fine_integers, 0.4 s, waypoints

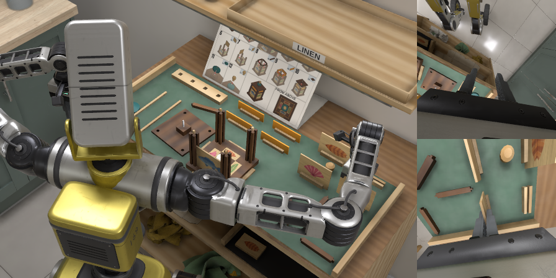R 340 -565 86, 0 0 -100, 91 -42 0, 3. L 278 222 211, 0 0 -100, 10 100 0, 42. Base. Camera -637 -422 1235, 66 19 -73, 27 -96 0
33992,-56491,8643,-26464,-16909,-34,320,27774,22240,21078,-1509,-31344,-16,4163,0,0,0

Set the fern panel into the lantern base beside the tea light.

33385,-47636,14225,-22622,-21982,217,21,27758,22269,21070,-1510,-31344,-16,4163,-1,-2,2
